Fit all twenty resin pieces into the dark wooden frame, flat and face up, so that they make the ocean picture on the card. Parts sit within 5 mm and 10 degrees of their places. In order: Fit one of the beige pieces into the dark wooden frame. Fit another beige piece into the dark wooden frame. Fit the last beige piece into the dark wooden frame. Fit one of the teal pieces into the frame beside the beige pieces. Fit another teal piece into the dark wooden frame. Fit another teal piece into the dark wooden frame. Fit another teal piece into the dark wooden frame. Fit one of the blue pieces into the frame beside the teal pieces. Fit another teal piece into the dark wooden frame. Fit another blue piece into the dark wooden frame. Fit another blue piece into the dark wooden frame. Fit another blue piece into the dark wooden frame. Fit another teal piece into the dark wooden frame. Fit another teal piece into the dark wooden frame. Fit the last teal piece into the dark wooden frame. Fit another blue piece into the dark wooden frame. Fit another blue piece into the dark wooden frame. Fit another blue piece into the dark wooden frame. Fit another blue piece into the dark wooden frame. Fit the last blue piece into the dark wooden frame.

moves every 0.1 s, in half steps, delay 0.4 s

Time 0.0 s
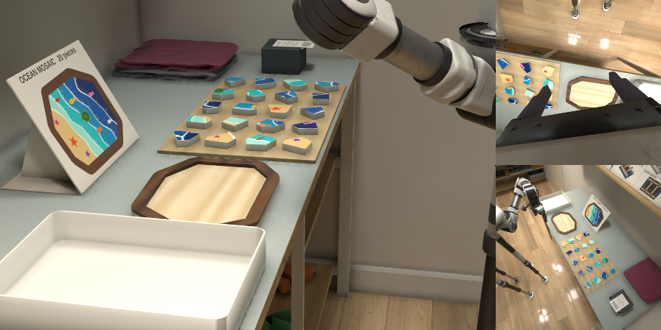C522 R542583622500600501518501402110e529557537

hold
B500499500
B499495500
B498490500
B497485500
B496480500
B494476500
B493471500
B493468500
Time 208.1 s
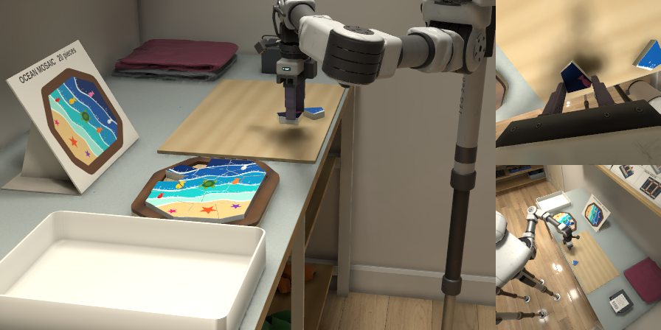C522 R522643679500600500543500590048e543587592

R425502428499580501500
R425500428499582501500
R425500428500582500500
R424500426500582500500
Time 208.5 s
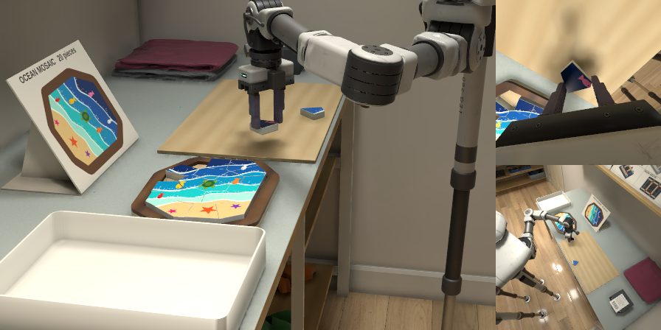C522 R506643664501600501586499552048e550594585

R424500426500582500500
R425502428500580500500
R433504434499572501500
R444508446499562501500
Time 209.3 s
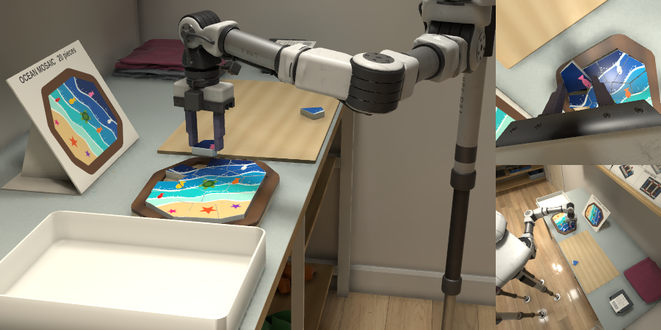C522 R477644635501600500587499451048e551597584

hold
hold
hold
hold
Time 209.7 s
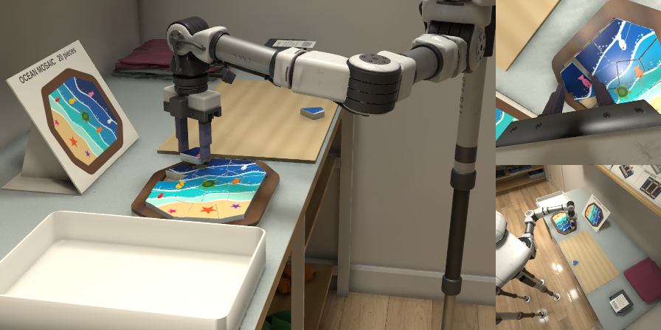C522 R471646630500600500575500433048e550598585

hold
R500502503
hold
R501502504500500503500
R501502501
R501506501
R500510500
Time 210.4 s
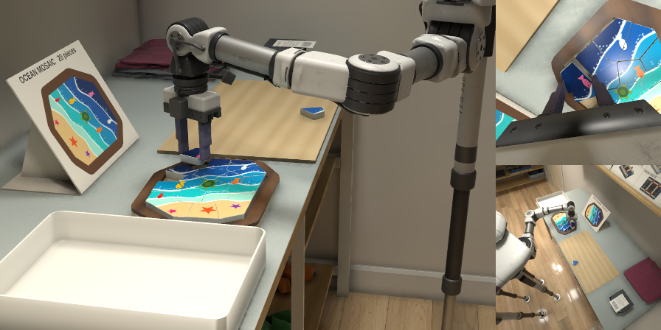C522 R471646630500600500574499433048e550598585

R500510500
R500508500
R503506497
R503504495
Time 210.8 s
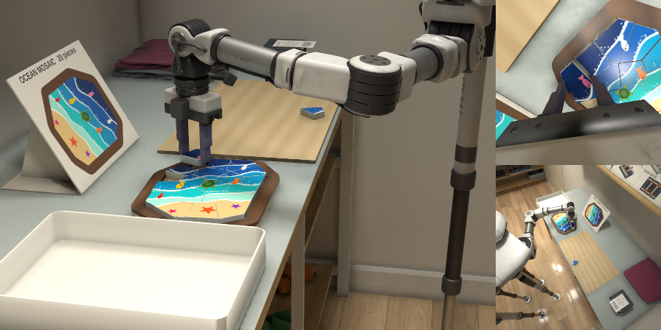C522 R471647631499600500574500433048e550599585

R503502495
R500502497
R500506500
R499508501
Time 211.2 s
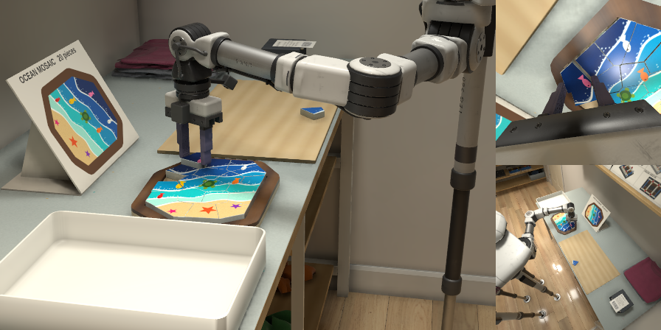C522 R472649631499600500574500433048e550599585

hold
R500502500500500500510
R500500500500500500505
hold
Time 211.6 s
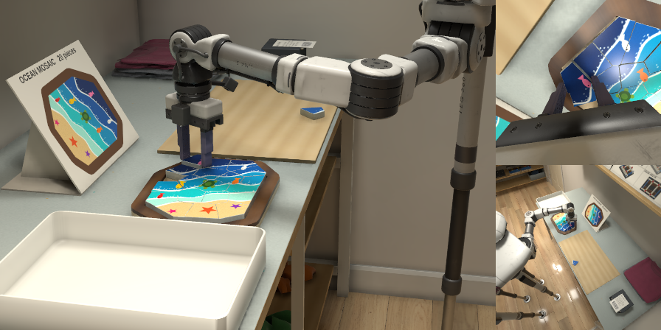C522 R472650630499600500574500433048e551600585

R500500500
hold
hold
hold
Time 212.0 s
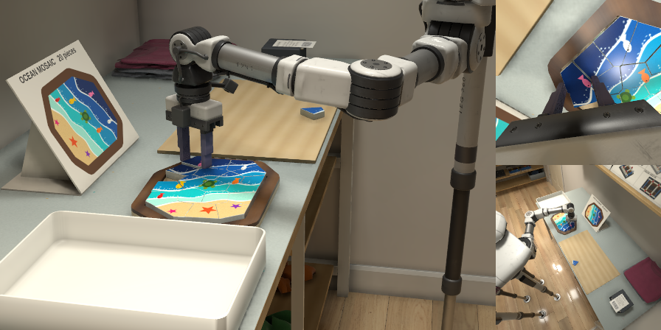C522 R472651630499600500574500433049e551600585

hold
R500488500
R501474501
R505468509500496500500
R513472518500492500508
R530482543500482500500e500498500
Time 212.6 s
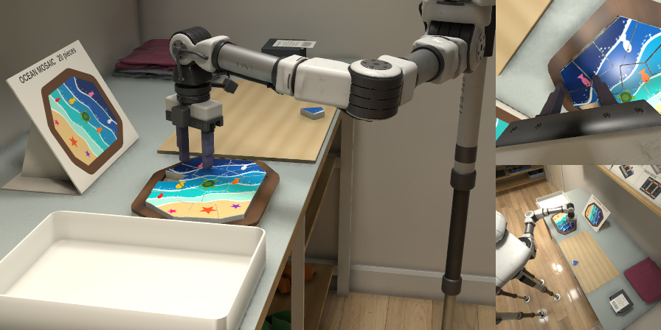C522 R472651630499600500574500433053e551600585

R549490567500472500500e500504500
R565496592500462500500
R575498602500458500500
R579500609501456499500
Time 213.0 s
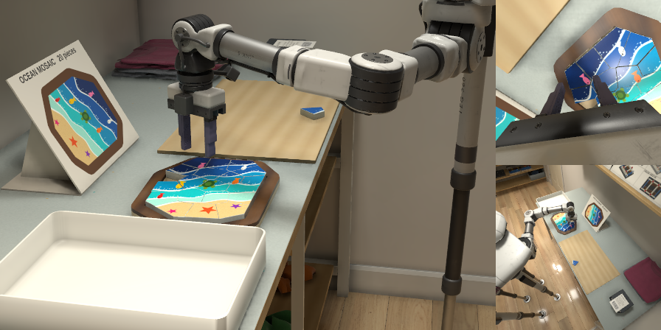C522 R474645633499600500577500436053e551597585

R579500609501454499500
R580500611501454499500
R580500611501454499500e457494536
R580500611501454499500e449494545
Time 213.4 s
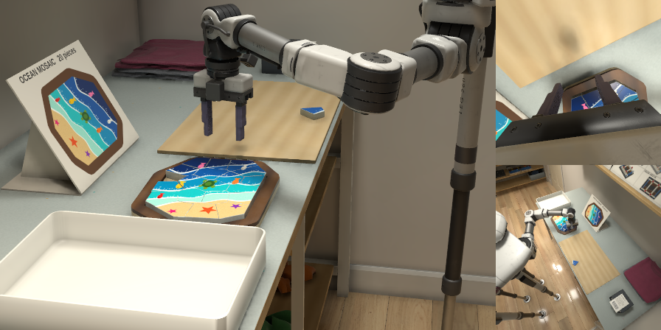C522 R486644649499600499590501456061e550597585

R580500611501454499500e443488556
R580500611500454500500e438482566
R579500609500454500500
R579500609501454499500
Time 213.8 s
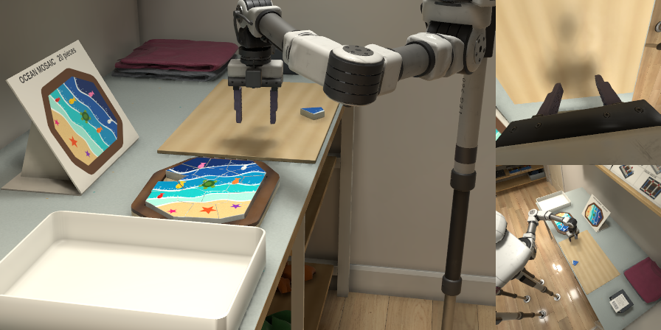C522 R504644674499600500600501491061e543596591

R577502608503454500500
R572508599503458500500
R560512583501466499500
R539516556501476499500
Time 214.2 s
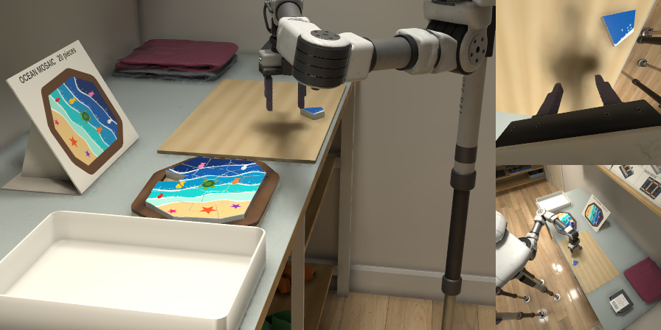C522 R521643697500600499597501524061e531592604

R521518532501486499500
R509516513
R501510504
hold
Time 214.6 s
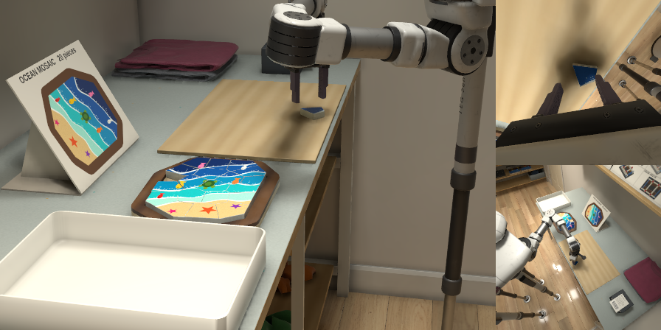C522 R535645716500600500587500549061e520587624

R500502500
hold
hold
hold
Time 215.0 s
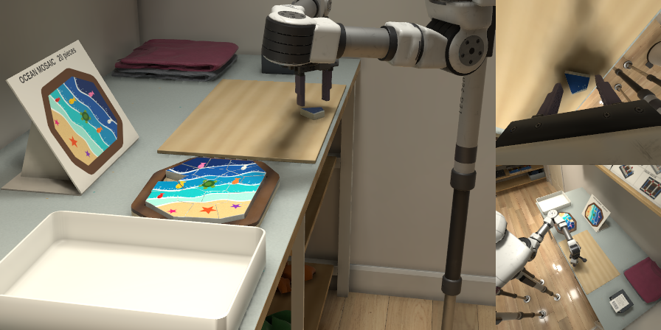C522 R537648718500600500585499552061e518588629

R500504500
R500510500
R501514501
R501516501500498500500
R500514500
R499510499
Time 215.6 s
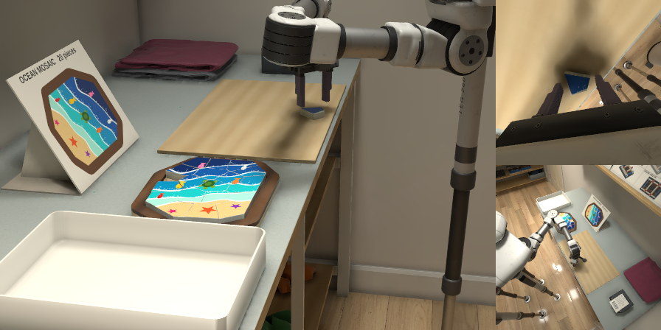C522 R537649718500600501585499552061e518588629

R500506500
R500504500
hold
hold
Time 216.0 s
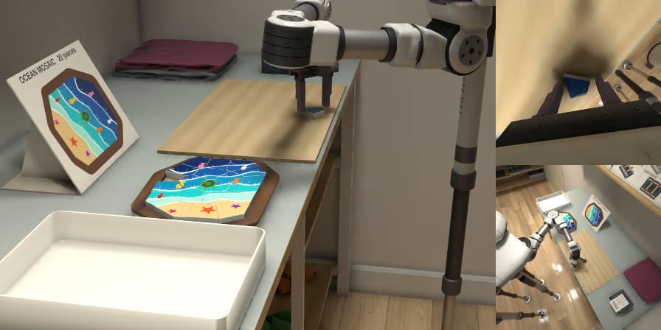C522 R537652719500600501585499553061e517590629

R500500500500500500478
hold
hold
hold
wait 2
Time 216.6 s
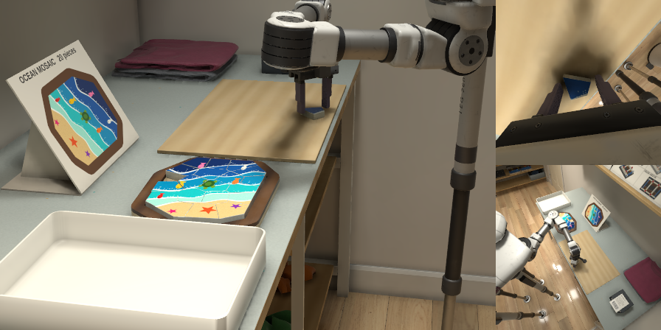C522 R537652718500600501585499553061e517590629

hold
R500500500500500500493
R500500500500500500504
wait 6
R500488500e500502500
R500476500
R500468500
R499468499
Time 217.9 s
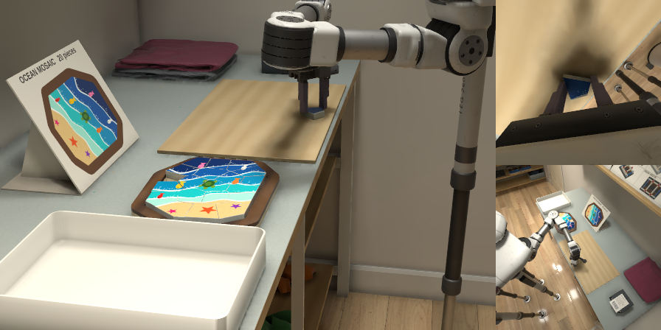C522 R537652718500600501585499553045e517590629

R495470491500502500500
R486476481500504500500
R469486456499510499500
R449492430500514500500
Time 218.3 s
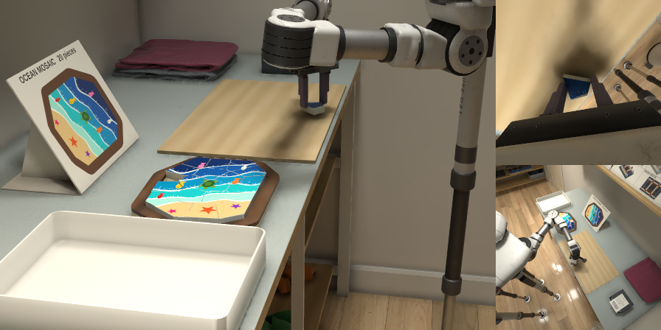C522 R537648719500600501585499553045e517589629

R432498408500518500500
R423500395500520500500
R420500389499522501500
R419500388499524501500
